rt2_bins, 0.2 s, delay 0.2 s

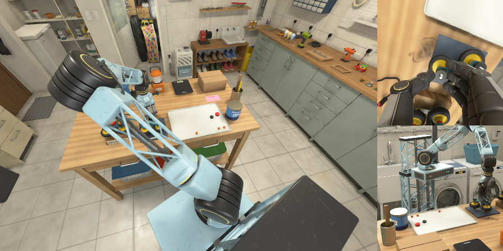R 754 -18 997, 0 0 -100, -100 5 0, 27, tips 0 -24 176, 30 20 177, 0 26 179, -30 18 177. Camera 4 160 1711, 54 -37 -76, -56 -83 0

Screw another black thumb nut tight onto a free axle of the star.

0 128 128 130 128 128 199 190 128 127 128 128 129 128 128 128 128 128 130 128
